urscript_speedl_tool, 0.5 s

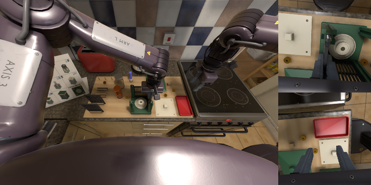R 299 405 307, 0 100 -1, 0 -1 -100, 48. L 66 488 283, -1 100 1, -100 -1 0, 5. Base. Head 0 57. Camera 628, 0 84 54, 100 0 0

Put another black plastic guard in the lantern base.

speedl(in_tool([0.000, 0.000, 0.000, 0.00, 0.00, 0.00]), a=5) # right
rq_move(143) # right
speedl(in_tool([0.000, 0.000, -0.010, 0.00, 0.00, 0.00]), a=5) # left
rq_move(214) # left
set_base([0.000, 0.000, 0.000])
set_head([0.00, 0.00])
